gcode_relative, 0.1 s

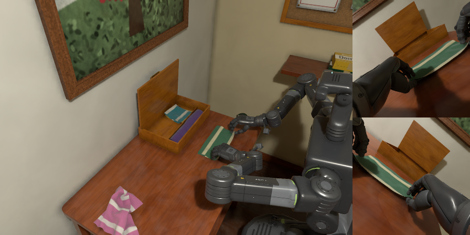R 460 -214 27, 46 11 -88, 87 14 47, 9, tips 15 35 123, 21 57 126, 4 61 125, -13 60 122, -28 62 110. L 467 -5 27, 43 -21 -88, -87 17 -47, 10, tips 15 -35 124, 21 -60 126, 4 -61 125, -13 -61 123, -29 -61 110. Camera 237 894 982, 37 -69 -62, -88 -47 0

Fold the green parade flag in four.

T1 G91 G1 X0.0 Y0.0 Z0.0 A0.0 B0.0 C0.0 S26.0
T1 M100 (thumb) -0.1 1.4 -0.4
T1 M100 (index) -0.3 -3.2 -1.2
T1 M100 (ring) -1.0 3.8 1.0
T2 G91 G1 X0.0 Y0.0 Z0.0 A0.0 B0.0 C0.0 S25.6
T2 M100 (thumb) 0.2 -2.0 0.3
T2 M100 (index) -0.3 3.2 -0.1
T2 M100 (middle) 0.0 1.1 -0.4
T2 M100 (ring) -1.0 -3.2 0.5
T2 M100 (little) 0.4 -1.9 -0.9
